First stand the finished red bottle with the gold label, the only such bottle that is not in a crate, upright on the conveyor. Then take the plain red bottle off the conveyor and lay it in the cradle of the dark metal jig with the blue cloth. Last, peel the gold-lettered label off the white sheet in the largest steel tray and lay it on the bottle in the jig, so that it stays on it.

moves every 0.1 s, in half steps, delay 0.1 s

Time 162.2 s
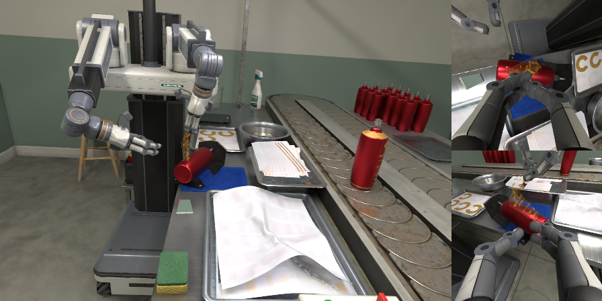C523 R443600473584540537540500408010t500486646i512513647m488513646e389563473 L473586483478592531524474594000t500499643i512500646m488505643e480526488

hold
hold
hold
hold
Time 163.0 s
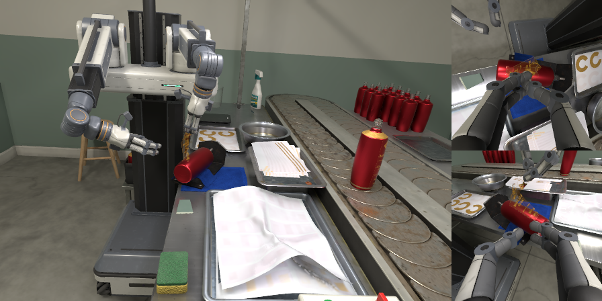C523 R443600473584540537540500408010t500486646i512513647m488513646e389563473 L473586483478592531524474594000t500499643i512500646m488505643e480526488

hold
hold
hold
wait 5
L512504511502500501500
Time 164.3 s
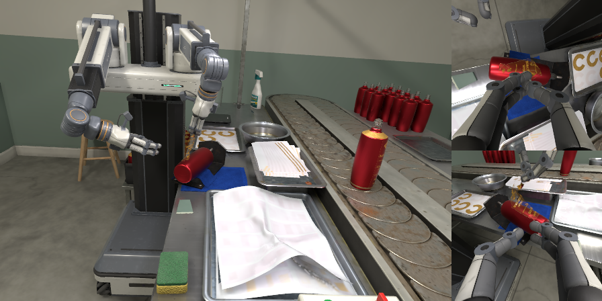C523 R443600473584540537540500408010t500486646i512513647m488513646e389563473 L478588488476591534524471593000t500499643i512500646m488505643e486529490

L525518531506500505500
L523518530505500503500
L520520531505500503500
L518522530504500505500
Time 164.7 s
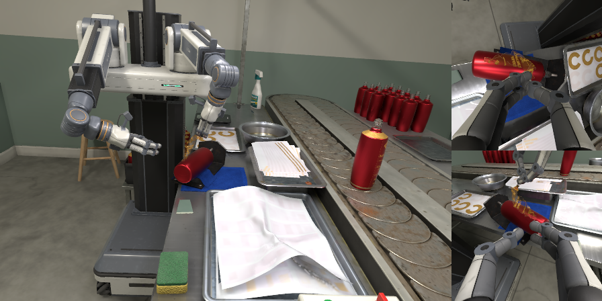C523 R443600473584540537540500408010t500486646i512513647m488513646e389563473 L483592494473588538525468591000t500499643i512500646m488505643e491534494

L518522530504500505500
L519520528504500505500
L515516524504500505500
L508508515
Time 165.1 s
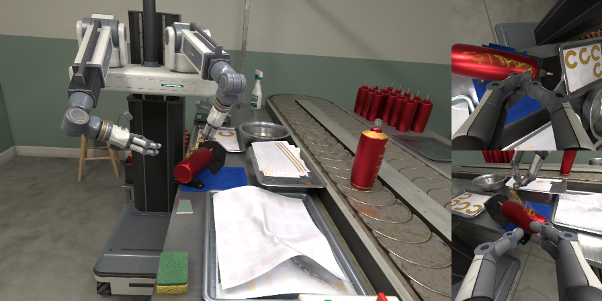C523 R443600473584540537540500408010t500486646i512513647m488513646e389563473 L487597500469586541526466590000t500499643i512500646m488505643e495539497

hold
hold
L500498500
hold
L498496499
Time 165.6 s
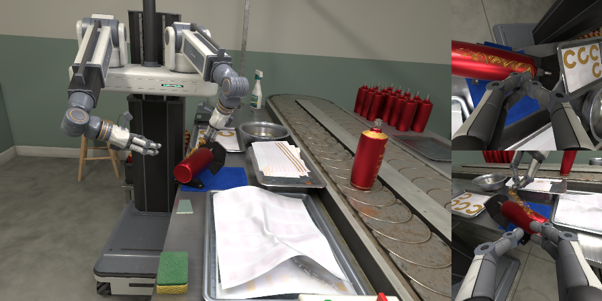C523 R443600473584540537540500408010t500486646i512513647m488513646e389563473 L487598501469585542527466590000t500499643i512500646m488505643e496539497

L490484488499500497500
L481470476496500495500
L474462468494500495500
L471458465494500495500
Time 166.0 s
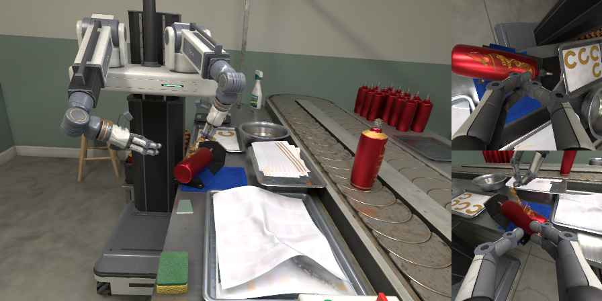C523 R443600473584540537540500408010t500486646i512513647m488513646e389563473 L484593496471587539526467591000t500499643i512500646m488505643e492534495

L472456463494500495500
L472456463494500495500
L472458463492500494500
L472456463489500494500
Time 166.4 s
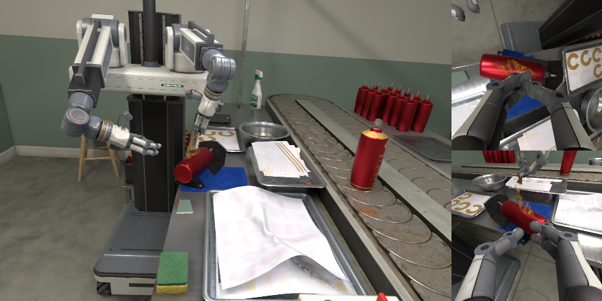C523 R443600473584540537540500408010t500486646i512513647m488513646e389563473 L478584488476590535524471592000t500499643i512500646m488505643e485526490

L473456466489500494500
L473456466489500494500
L476456465487500495500
L477454466486500497500
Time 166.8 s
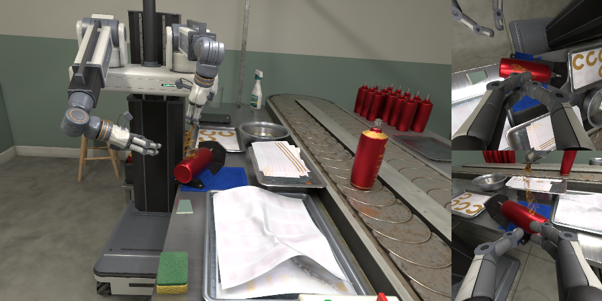C523 R443600473584540537540500408010t500486646i512513647m488513646e389563473 L473575480480594527524477595000t500499643i512500646m488505643e479518487

L477452466486498497500
L478454468486498497500
L481460472488500496500
L486468479490500497500
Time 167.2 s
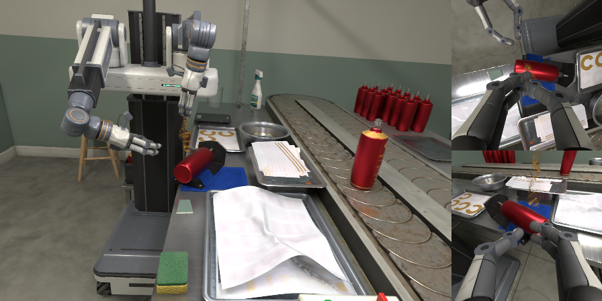C523 R443600473584540537540500408010t500486646i512513647m488513646e389563473 L468566473482597518523486596000t500499643i512500646m488505643e475509486

L492480489
hold
L500498500
hold
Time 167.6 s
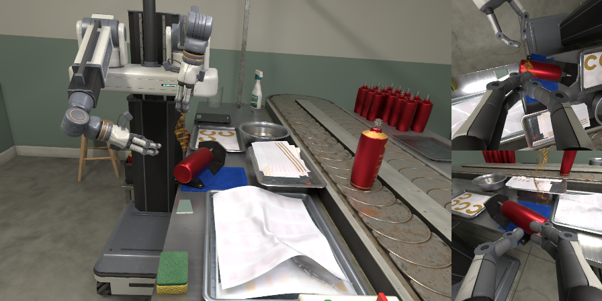C523 R443600473584540537540500408010t500486646i512513647m488513646e389563473 L467564471483597516522488597000t500499643i512500646m488505643e474507486

hold
hold
hold
hold
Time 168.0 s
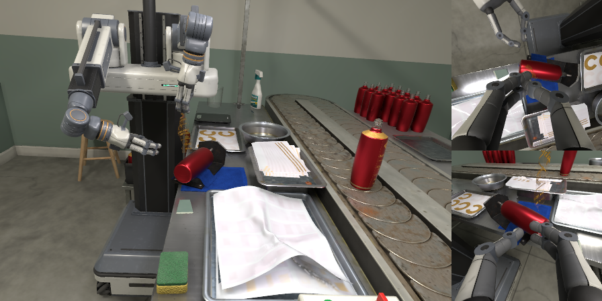C523 R443600473584540537540500408010t500486646i512513647m488513646e389563473 L467564471483597516522488597000t500499643i512500646m488505643e474508486

hold
hold
hold
hold
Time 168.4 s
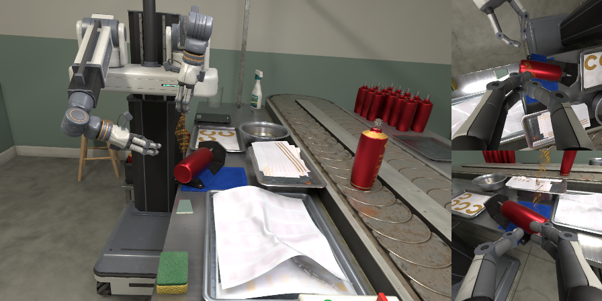C523 R443600473584540537540500408010t500486646i512513647m488513646e389563473 L467564471483597516522488597000t500499643i512500646m488505643e474508486

hold
hold
hold
hold
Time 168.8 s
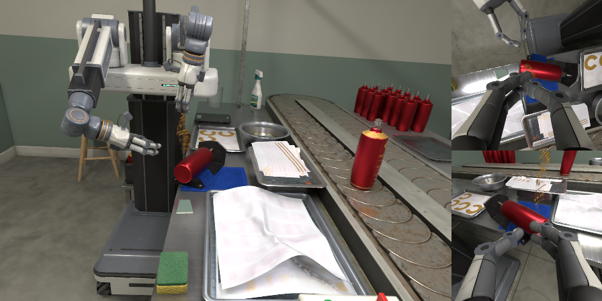C523 R443600473584540537540500408010t500486646i512513647m488513646e389563473 L467564471483597516522488597000t500499643i512500646m488505643e474508486

hold
hold
hold
hold
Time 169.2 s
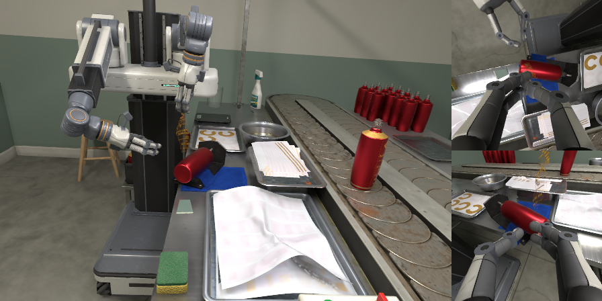C523 R443600473584540537540500408010t500486646i512513647m488513646e389563473 L467564471483597516522488597000t500499643i512500646m488505643e474508486

hold
hold
hold
hold
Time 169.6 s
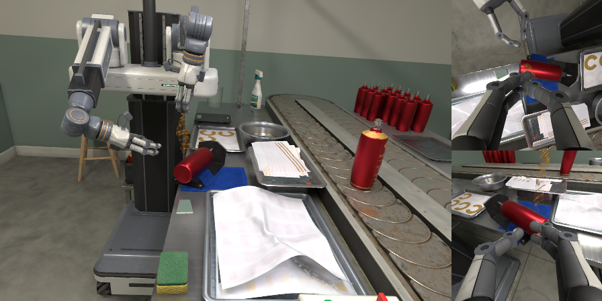C523 R443600473584540537540500408010t500486646i512513647m488513646e389563473 L467564471483597516522488597000t500499643i512500646m488505643e474508486

hold
hold
hold
L497512496
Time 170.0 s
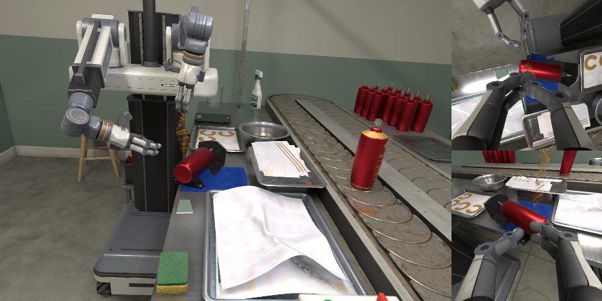C523 R443600473584540537540500408010t500486646i512513647m488513646e389563473 L467564471483597516522488597000t500499643i512500646m488505643e474508486

L494526490
L494534490
L496534495
L502530510502500501500
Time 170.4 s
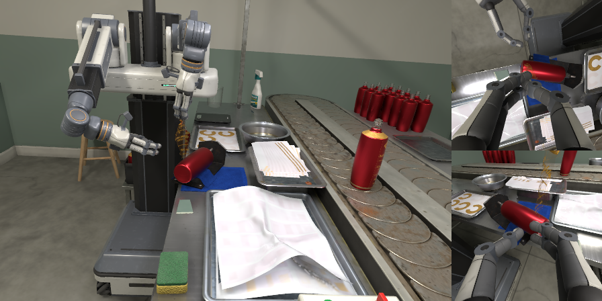C523 R443600473584540537540500408010t500486646i512513647m488513646e389563473 L466571469483597516522488597000t500499643i512500646m488505643e473513484

L509524523504500500500
L514518530506500501500
L515512532508500502500
L516510533512500504500
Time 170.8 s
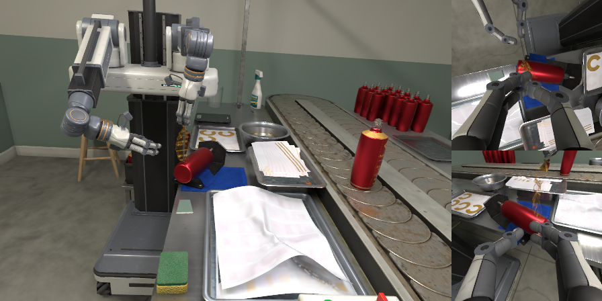C523 R443600473584540537540500408010t500486646i512513647m488513646e389563473 L469576474481596520523484596000t500499643i512500646m488505643e476517487

L518508534514500503500
L516506533514500503500
L516508533512502504500
L517512532512502504500
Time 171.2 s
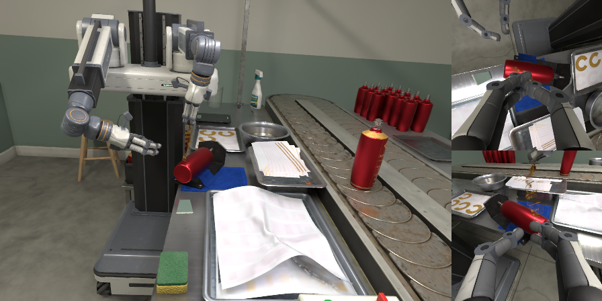C523 R443600473584540537540500408010t500486646i512513647m488513646e389563473 L473578482479593529524476594000t500499643i512500646m488505643e480520488

L517514532512500504500
L516516531512500504500
L516518531511500506500
L515516528509500505500
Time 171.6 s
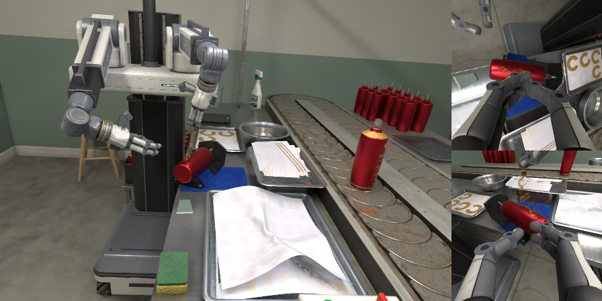C523 R443600473584540537540500408010t500486646i512513647m488513646e389563473 L476581488476590537525469592000t500499643i512500646m488505643e484524489

L514512525509500505500
L508506515
L503502506
hold
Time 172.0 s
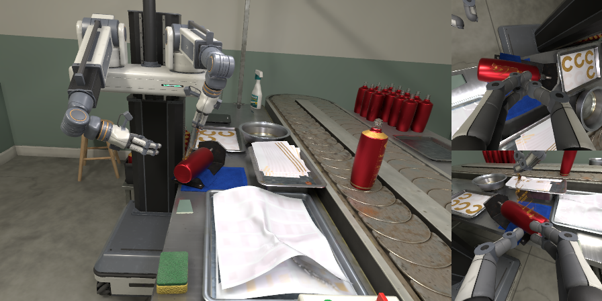C523 R443600473584540537540500408010t500486646i512513647m488513646e389563473 L478583491474588540526466590000t500499643i512500646m488505643e486527490

L499498502
hold
hold
hold
